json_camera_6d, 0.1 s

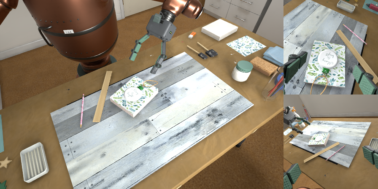R -542 -144 583, 88 42 21, -27 82 -51, 138. L 4 -124 703, -46 85 26, -70 -52 49, 109. Camera 626, -6 -64 -77
{"right": {"position": [-0.542, -0.144, 0.583], "rotation": [0.384, -0.393, -0.836, -0.271, 0.817, -0.509], "gripper": 0.138}, "left": {"position": [0.004, -0.124, 0.703], "rotation": [-0.548, -0.045, -0.835, -0.699, -0.524, 0.487], "gripper": 0.109}}

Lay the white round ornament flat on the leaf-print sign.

{"right": {"position": [-0.542, -0.144, 0.582], "rotation": [0.385, -0.393, -0.835, -0.271, 0.817, -0.509], "gripper": 0.138}, "left": {"position": [0.006, -0.135, 0.694], "rotation": [-0.547, -0.048, -0.836, -0.698, -0.525, 0.487], "gripper": 0.109}}
